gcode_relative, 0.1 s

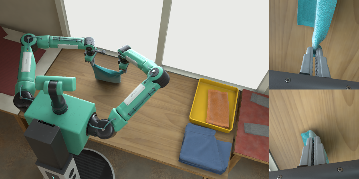R 612 -160 217, 7 1 -100, -100 0 -7, 2. L 609 87 199, 7 0 -100, -100 0 -7, 6. Base. Camera -609 -608 1780, 56 17 -81, 33 -94 3

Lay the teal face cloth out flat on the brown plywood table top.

T1 G91 G1 X-12.8 Y0.1 Z-10.5 A0.0 B0.0 C0.0 S0.0
T2 G91 G1 X-11.4 Y0.1 Z-9.9 A-0.3 B-0.5 C0.0 S4.0
